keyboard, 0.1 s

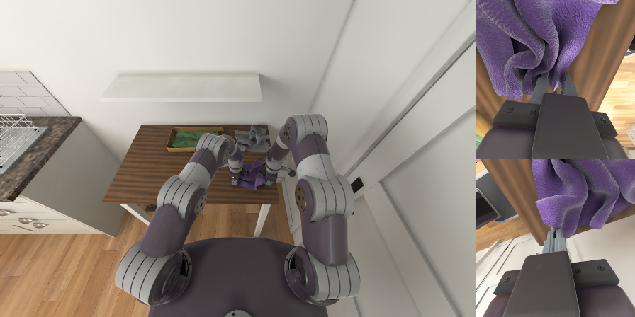R 157 770 449, 0 100 1, 20 -1 98, 4. L -12 829 492, 0 100 0, -19 0 -98, 29. Base. Head 0 52. Camera 844, 0 79 61, 100 0 0

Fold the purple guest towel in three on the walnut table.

R> x2 L> x1
